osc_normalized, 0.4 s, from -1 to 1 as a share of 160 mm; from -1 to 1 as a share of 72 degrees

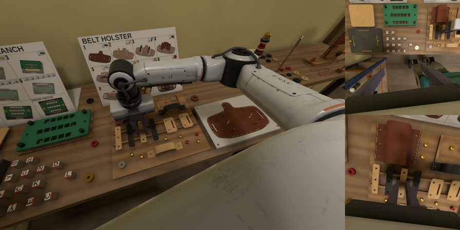R 441 -36 24, 0 0 -100, -13 -99 0, 21. L 300 309 314, 0 0 -100, 0 -100 0, 128. Base. Head -25 52. Camera 138 -32 473, 56 -26 -79, -43 -90 0

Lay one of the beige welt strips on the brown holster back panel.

[-0.025, -0.094, 0.277, 0.000, 0.000, 0.000, 0.99, 0.000, 0.000, 0.000, 0.000, 0.000, 0.000, -1.00, 0.000, 0.000, 0.000, 0.000, 0.000]
